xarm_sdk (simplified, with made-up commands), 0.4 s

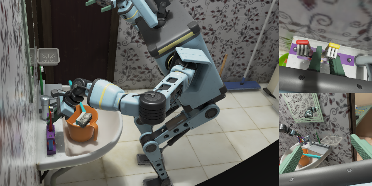R 413 -411 328, 75 66 -7, 66 -75 -2, 110. L 661 318 121, 64 3 -77, 4 -100 -1, 18. Base. Camera 608 1328 1027, -24 -77 -59, -97 21 12
right.set_servo_cartesian([412.8, -410.6, 327.7, -164.3, -85.8, 25.7])
right.set_gripper_position(850)
left.set_servo_cartesian([661.3, 318.0, 121.5, -179.2, -40.0, 1.8])
left.set_gripper_position(138)
base.move(0.0, 0.0, 0.0)

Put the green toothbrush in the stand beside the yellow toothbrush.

right.set_servo_cartesian([412.8, -410.6, 327.7, -164.2, -85.8, 25.6])
left.set_servo_cartesian([629.6, 310.8, 135.7, -179.2, -40.0, 1.8])
